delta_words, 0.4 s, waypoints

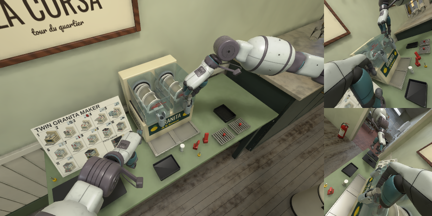R 121 545 553, -13 98 17, -87 -3 -49, 7, tips 22 39 153, 24 78 155, 9 56 78. L -116 615 303, 5 97 24, -18 25 -95, 28, tips 24 -24 133, 25 -92 135, 8 -54 92. Base. Camera 869, -2 75 66, 100 2 0

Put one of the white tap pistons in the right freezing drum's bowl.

R right 1 down 5 tipaway 1 close 7t503517495i503483495m500500500 L right 0 open 1t500500500i500500500m500500500 B500500500
